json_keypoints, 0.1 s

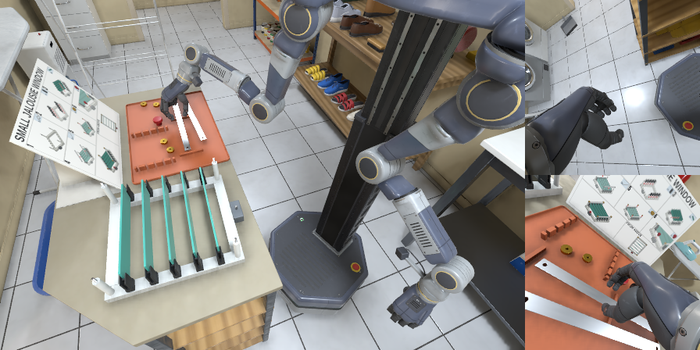R 297 -601 916, 0 0 -100, 94 -35 0, 33, tips 15 23 124, 24 70 126, 7 71 125, -10 40 66, -21 39 59. L 150 348 706, -42 0 -91, -91 0 42, 38, tips 15 -20 124, 21 -73 125, 4 -74 125, -12 -74 122, -28 -76 110. Base. Camera 614 228 1547, -44 -47 -77, -75 67 1
{"right": {"points": [296.3, -601.1, 1035.7, 271.8, -591.4, 915.7, 321.5, -610.0, 915.8], "thumb": [15.2, 22.6, 124.3], "index": [23.8, 70.5, 125.7], "middle": [6.7, 70.9, 125.4], "ring": [-9.7, 40.2, 65.7], "little": [-21.3, 38.6, 59.3]}, "left": {"points": [201.2, 348.3, 814.7, 124.1, 348.2, 718.3, 176.7, 348.2, 693.7], "thumb": [15.2, -20.4, 124.2], "index": [21.0, -73.2, 125.1], "middle": [4.1, -73.7, 125.1], "ring": [-12.4, -74.0, 121.7], "little": [-27.7, -76.0, 109.5]}, "base": [0.0, 0.0, 0.000]}

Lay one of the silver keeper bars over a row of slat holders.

{"right": {"points": [296.2, -601.0, 1008.5, 272.1, -591.6, 888.4, 321.2, -610.0, 888.6], "thumb": [14.9, 23.3, 124.3], "middle": [6.6, 70.9, 125.4], "ring": [-10.0, 40.6, 65.1], "little": [-20.9, 38.6, 59.0]}, "left": {"points": [201.1, 348.2, 814.9, 123.9, 348.0, 718.5, 176.9, 348.0, 693.8], "thumb": [15.3, -20.1, 124.2], "index": [21.0, -73.7, 125.9], "middle": [4.1, -73.6, 125.1], "ring": [-12.4, -73.8, 121.7], "little": [-27.6, -76.5, 109.6]}, "base": [-0.1, 0.0, 0.000]}
